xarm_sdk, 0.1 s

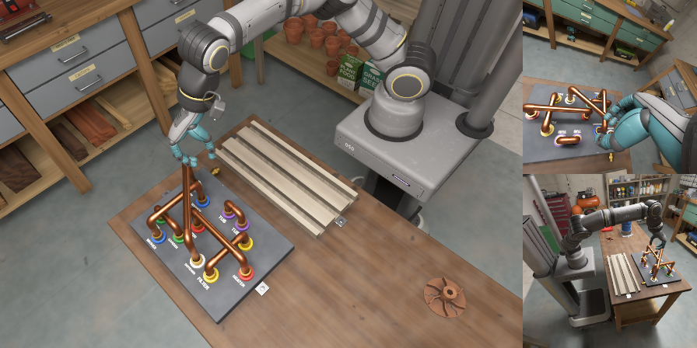R 547 -145 219, -14 32 -94, 78 -55 -30, 26, tips 13 20 105, 17 58 105, 3 59 105. Base. Camera 748 269 768, -38 -45 -81, -71 70 -6
arm.set_servo_cartesian([546.8, -145.5, 219.4, -162.1, -9.7, 51.9])
arm.set_gripper_position(272)
arm.move_thumb(12.8, 20.1, 104.7)
arm.move_index(17.2, 58.3, 104.8)
arm.move_middle(3.1, 58.7, 105.3)
base.move(0.0, 0.0, 0.0)

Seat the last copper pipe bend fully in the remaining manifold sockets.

arm.set_servo_cartesian([537.4, -141.5, 224.0, -161.8, -9.7, 51.9])
arm.set_gripper_position(274)
arm.move_thumb(13.0, 20.2, 104.7)
arm.move_index(16.9, 58.1, 104.8)
arm.move_middle(3.1, 58.9, 105.4)
base.move(0.1, 0.0, 0.0)
